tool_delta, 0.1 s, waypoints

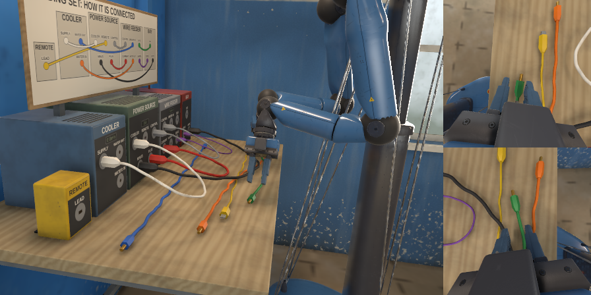R 179 358 1444, -1 87 50, 100 0 1, 30. L 119 356 979, -15 87 -48, -95 1 31, 30. Base. Camera 427, 1 26 97, 100 -5 0

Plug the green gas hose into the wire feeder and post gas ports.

R497499497500500500500 L503499503499499501500 B504453501
